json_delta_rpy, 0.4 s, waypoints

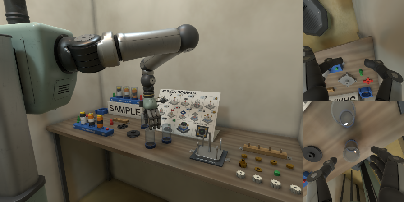R 392 -371 957, -2 -2 -100, -81 -59 3, 86, tips 0 -53 145, 23 51 147, 0 51 147, -23 51 147. L 579 402 988, -1 0 -100, 67 74 0, 48, tips 0 34 129, 23 -101 131, 0 -32 131, -23 -100 131. Base. Camera -493 -546 1291, 96 18 -22, 18 -98 -3

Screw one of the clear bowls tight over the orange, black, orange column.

{"right": {"position": {"x": 1.6, "y": 1.7, "z": 0.2}, "grip": 0.69, "thumb": {"thumb_x": 0.0, "thumb_y": -0.3, "thumb_z": 0.1}, "index": {"index_x": 0.0, "index_y": 0.7, "index_z": 0.0}, "middle": {"middle_x": 0.0, "middle_y": 0.4, "middle_z": 0.0}, "ring": {"ring_x": 0.0, "ring_y": 0.4, "ring_z": 0.0}}, "left": {"position": {"x": 0.1, "y": 0.0, "z": 0.1}, "thumb": {"thumb_x": 0.0, "thumb_y": 0.4, "thumb_z": 0.2}, "index": {"index_x": 0.0, "index_y": -2.3, "index_z": -2.2}, "middle": {"middle_x": 0.0, "middle_y": -0.3, "middle_z": 0.1}, "ring": {"ring_x": 0.0, "ring_y": -2.6, "ring_z": -2.5}}, "base": {"forward": 0.1, "left": 0.1, "turn_left": 0.0}}
